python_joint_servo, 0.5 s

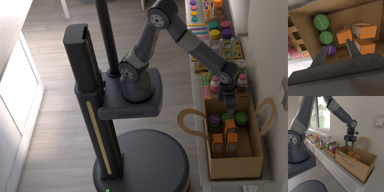R joints 28 33 90 4 53 -33, 467 -202 177, 8 1 -100, 6 -100 -1, 56. Torso joints 497. Base. Camera 256 -1338 1468, -9 69 -72, 99 2 -11
arm.servo_j([0.485, 0.580, 1.574, 0.063, 0.920, -0.578])
arm.gripper.move(0.056)
torso.move(0.497)
base.move(0.000, 0.000, 0.000)

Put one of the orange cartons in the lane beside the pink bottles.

arm.servo_j([0.542, 0.651, 1.535, 0.073, 0.878, -0.648])
